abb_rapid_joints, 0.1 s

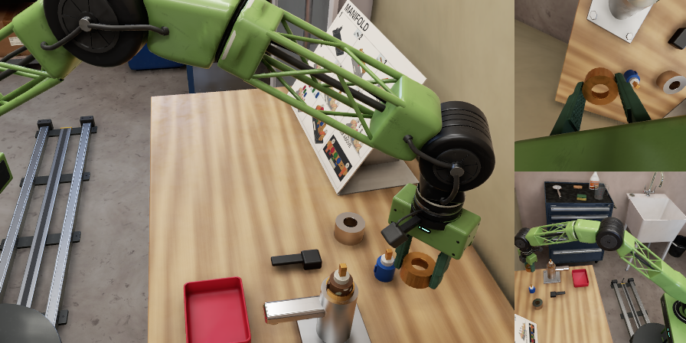R joints 5 53 61 0 66 -62, 1077 -91 993, 0 -1 -100, -84 55 0, 48. Torso joints 621. Camera 908 -646 1616, -11 77 -63, 99 15 0
MoveAbsJ [5.0,53.2,60.6,-0.4,66.1,-61.5], vmax, fine, tool0;
g_MoveTo 48.4;
Set_torso [621.3];

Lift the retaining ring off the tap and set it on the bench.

MoveAbsJ [4.7,55.0,58.9,-0.4,65.6,-42.4], vmax, fine, tool0;
g_MoveTo 38.8;
